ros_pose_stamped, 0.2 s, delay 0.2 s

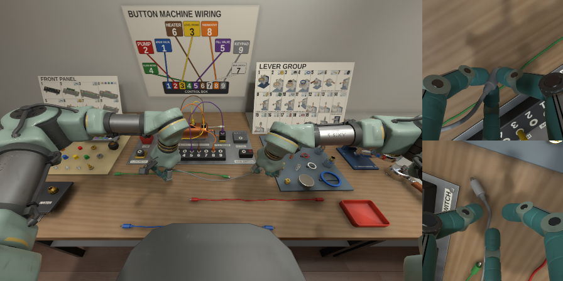R 465 -207 65, 28 -8 -96, -93 23 -29, 24, tips 0 -21 147, 17 10 147, -17 10 147. L 430 176 84, 0 30 -96, 1 96 30, 9, tips 0 13 144, 10 -7 145, -10 -7 145. Base. Head 0 42. Camera 109 -1 548, 73 0 -68, 0 -100 0
right_pose: {position: {x: 0.4651, y: -0.2065, z: 0.0649}, orientation: {x: -0.611, y: 0.778, z: -0.119, w: 0.088}}
right_gripper: {position: 0.0244}
right_thumb: {thumb_x: 0.0000, thumb_y: -0.0205, thumb_z: 0.1469}
right_index: {index_x: 0.0172, index_y: 0.0099, index_z: 0.1465}
right_middle: {middle_x: -0.0175, middle_y: 0.0101, middle_z: 0.1467}
left_pose: {position: {x: 0.4305, y: 0.1757, z: 0.0843}, orientation: {x: -0.003, y: -0.989, z: -0.150, w: 0.000}}
left_gripper: {position: 0.0092}
left_thumb: {thumb_x: 0.0000, thumb_y: 0.0131, thumb_z: 0.1442}
left_index: {index_x: 0.0100, index_y: -0.0072, index_z: 0.1449}
left_middle: {middle_x: -0.0098, middle_y: -0.0074, middle_z: 0.1445}
base: {forward: 0.0000, left: 0.0000, turn_left: 0.000}
head: {pan: -0.001, tilt: 0.741}

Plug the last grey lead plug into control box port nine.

right_gripper: {position: 0.0240}
right_thumb: {thumb_x: 0.0000, thumb_y: -0.0204, thumb_z: 0.1468}
right_index: {index_x: 0.0169, index_y: 0.0100, index_z: 0.1465}
right_middle: {middle_x: -0.0178, middle_y: 0.0102, middle_z: 0.1466}
left_pose: {position: {x: 0.4304, y: 0.1757, z: 0.0844}, orientation: {x: -0.003, y: -0.989, z: -0.149, w: 0.000}}
left_gripper: {position: 0.0000}
left_thumb: {thumb_x: -0.0010, thumb_y: 0.0101, thumb_z: 0.1430}
left_index: {index_x: -0.0054, index_y: -0.0032, index_z: 0.1358}
left_middle: {middle_x: 0.0071, middle_y: -0.0032, middle_z: 0.1356}
base: {forward: 0.0000, left: -0.0001, turn_left: 0.000}
